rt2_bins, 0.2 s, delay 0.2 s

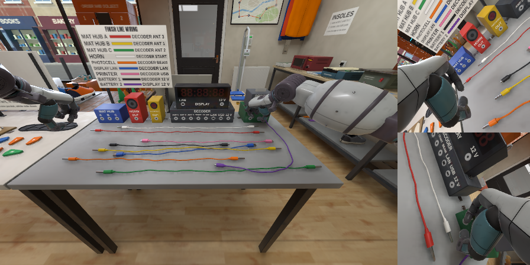R 932 -321 57, 28 -25 -93, 79 60 8, 7, tips 24 39 133, 26 78 135, 9 54 93. L 700 497 150, 10 26 -96, -100 1 -10, 5, tips 24 -40 133, 26 -77 135, 9 -54 93. Base. Head 0 33. Camera 268 0 396, 84 0 -55, 0 -100 0

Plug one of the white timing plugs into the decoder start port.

0 127 128 121 110 116 117 232 128 128 128 128 128 128 128 128 128 128 128 128 128 128 128 243 128 128 128 128 128 128 128 128 128 128 128 128 128 128
